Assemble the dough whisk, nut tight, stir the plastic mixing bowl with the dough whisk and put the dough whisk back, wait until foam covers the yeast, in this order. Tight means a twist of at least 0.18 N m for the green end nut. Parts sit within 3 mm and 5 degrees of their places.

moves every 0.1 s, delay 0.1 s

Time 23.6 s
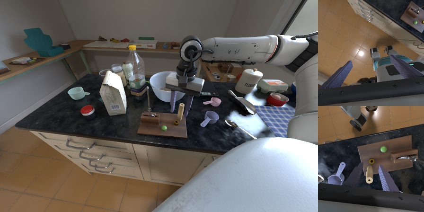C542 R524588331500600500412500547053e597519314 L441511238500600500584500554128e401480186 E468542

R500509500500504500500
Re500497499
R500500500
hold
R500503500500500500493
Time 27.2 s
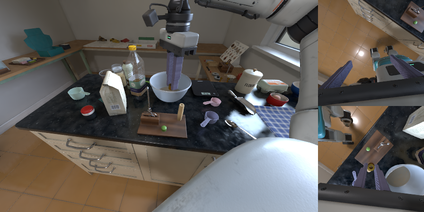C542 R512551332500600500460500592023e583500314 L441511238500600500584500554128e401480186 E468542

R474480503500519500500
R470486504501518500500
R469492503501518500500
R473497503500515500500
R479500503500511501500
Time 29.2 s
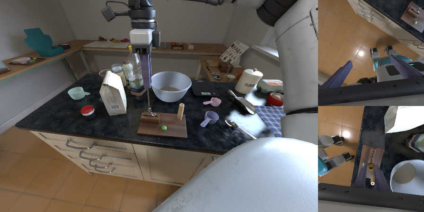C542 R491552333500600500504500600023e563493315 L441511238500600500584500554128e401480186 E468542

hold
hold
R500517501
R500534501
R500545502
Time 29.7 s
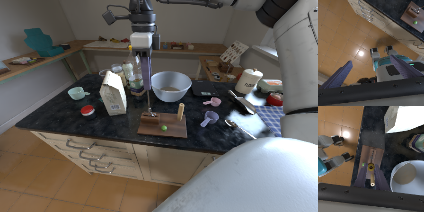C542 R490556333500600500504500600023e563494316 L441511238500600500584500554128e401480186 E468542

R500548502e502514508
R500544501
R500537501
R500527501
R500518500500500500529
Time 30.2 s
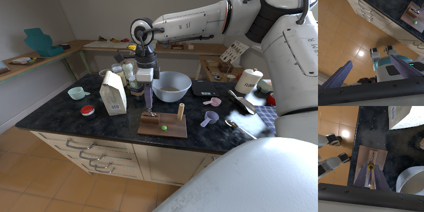C542 R491579334500600500505500600023e564502320 L441511238500600500584500554128e401480186 E468542

R500509500
hold
hold
hold
hold
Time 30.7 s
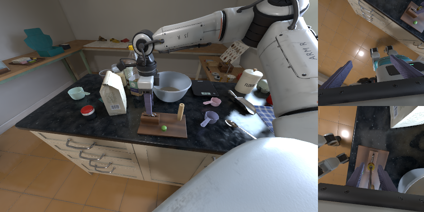C542 R491584334500600500505500600052e563504321 L441511238500600500584500554128e401480186 E468542

hold
hold
R514494500
R530489500
R540485501
R543483504e541501488
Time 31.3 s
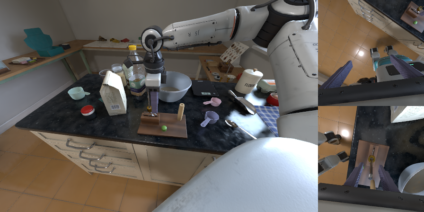C542 R499581334500600500505500600052e570504320 L441511238500600500584500554128e401480186 E468542

R544482507e541503486
R544482509e539507486
R545485509
R542491509
R529504506
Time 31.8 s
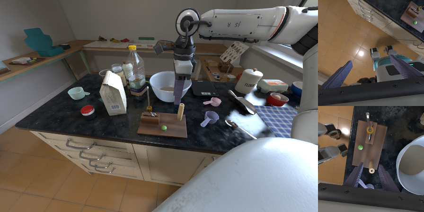C542 R523572338499600500505500600052e592507313 L441511238500600500584500554128e401480186 E468542

R514515503
R504513501
hold
hold
R500500500
R500502500
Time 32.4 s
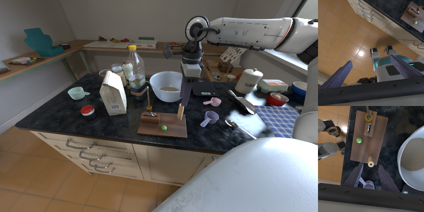C542 R529576339500600500504500600052e598512311 L441511238500600500584500554128e401480186 E468542

R500513500
R500524500500500500494e503513503
R500531500
R500533500
R499533500e502516504
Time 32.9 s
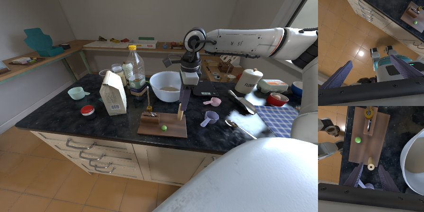C542 R529585339500600500504500600052e599516313 L441511238500600500584500554128e401480186 E468542

R499532500
R500528501
R500521500
R500511499
R500504500
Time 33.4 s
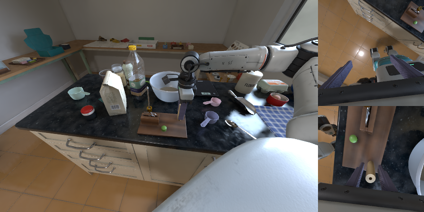C542 R528601339500600500504500600046e598523315 L441511238500600500584500554128e401480186 E468542

hold
R500500500500500500460
R500499500500500500460
R500499500500500500475
hold
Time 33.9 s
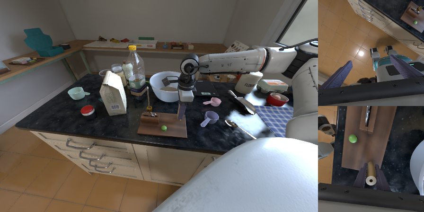C542 R528602339500600500505500600025e598523315 L441511238500600500584500554128e401480186 E468542

hold
hold
R500483500
R500465500
R496454499
R492451498500500500500e493481499
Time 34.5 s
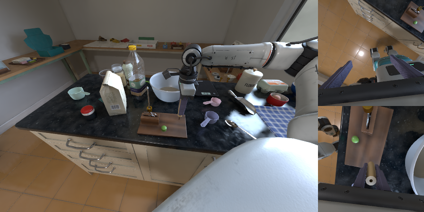C542 R528592339500600500505500600024e599522314 L441511238500600500584500554128e401480186 E468542

R489449498e489477500
R488449498
R488449498
R487450498
R485451497
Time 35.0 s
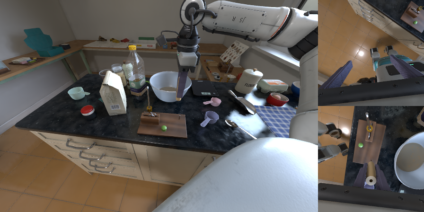C542 R522564338500600500505500600024e593511314 L441511238500600500584500554128e401480186 E468542

R481452496e476473499
R473457495e470471499
R466463494e465473499
R458473493
R455483493
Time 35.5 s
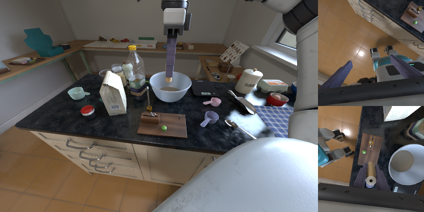C542 R506540335500600500505500600024e574494314 L441511238500600500584500554128e401480186 E468542

R460492494
R469497495
R483500497
hold
hold
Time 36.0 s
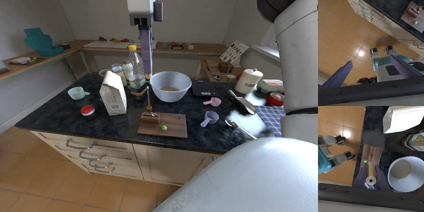C542 R492537333500600500505500600024e562491314 L441511238500600500584500554128e401480186 E468542

hold
hold
hold
R498506500
R495512500
R495515501
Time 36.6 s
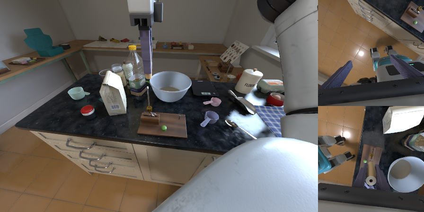C542 R492538333500600500505500600024e562492314 L441511238500600500584500554128e401480186 E468542

R496514500
R498511500
R499509500
R500508500
R500507500
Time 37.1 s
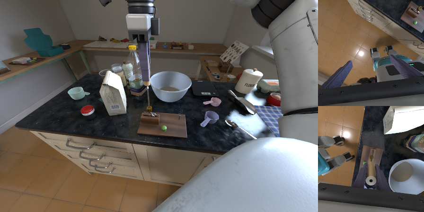C542 R490545333500600500505500600024e561494316 L441511238500600500584500554128e401480186 E468542

R500506500
R500506500e501499499
hold
hold
hold
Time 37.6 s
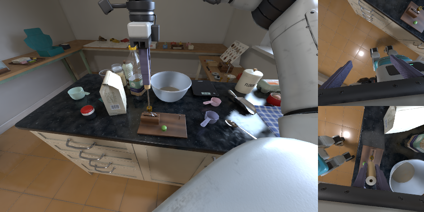C542 R490548333500600500505500600024e562494316 L441511238500600500584500554128e401480186 E468542

R501514502
R501528503
R501536503
R501538503
R501538502
